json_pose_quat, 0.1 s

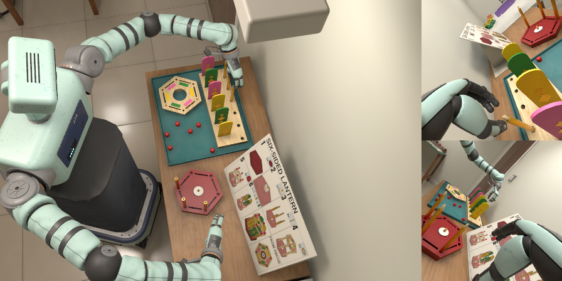R 584 -160 200, -3 32 -95, 7 94 32, 81, tips 13 -10 103, 18 89 104, 3 90 105. L 530 422 173, 0 0 -100, -71 71 -1, 23, tips 13 -21 105, 20 -57 105, 5 -57 105. Base. Camera 601 -368 1439, -7 38 -92, 97 23 2
{"right": {"position": [0.584, -0.160, 0.200], "rotation": [0.019, -0.034, -0.986, -0.163], "gripper": 0.081, "thumb": [0.013, -0.010, 0.103], "index": [0.018, 0.089, 0.104], "middle": [0.003, 0.090, 0.105]}, "left": {"position": [0.530, 0.422, 0.173], "rotation": [0.002, -0.381, 0.924, -0.002], "gripper": 0.023, "thumb": [0.013, -0.021, 0.105], "index": [0.020, -0.057, 0.105], "middle": [0.005, -0.057, 0.105]}, "base": [0.000, 0.000, 0.000]}

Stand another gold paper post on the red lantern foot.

{"left": {"position": [0.530, 0.422, 0.167], "gripper": 0.024, "thumb": [0.013, -0.022, 0.105], "index": [0.020, -0.058, 0.106]}}
